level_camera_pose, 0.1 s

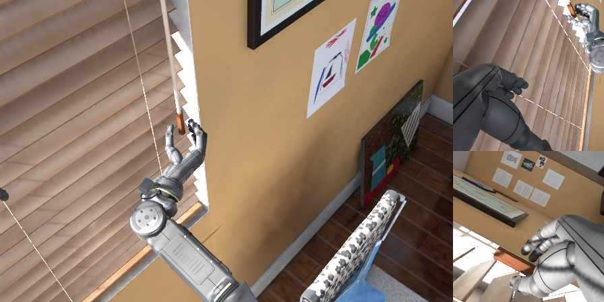R -110 660 645, -23 -33 92, 97 0 25, 28, tips 12 19 105, 17 60 106, 3 59 105, -11 60 102, -23 61 92. L -323 500 317, 0 100 0, 3 0 -100, 81, tips 13 10 103, 18 -89 104, 3 -90 105, -11 -90 102, -24 -88 86. Camera 1991, -2 75 66, 100 3 0
R473665411477467592597500525028t500500500i500500500m500500500r500500500l500500500 L419625329500600500503500400081t500500500i500500500m500500500r500500500l500500500

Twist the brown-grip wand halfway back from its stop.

R472666411498468595600501502016t500507500i500492500m500495500r500495500l500495500
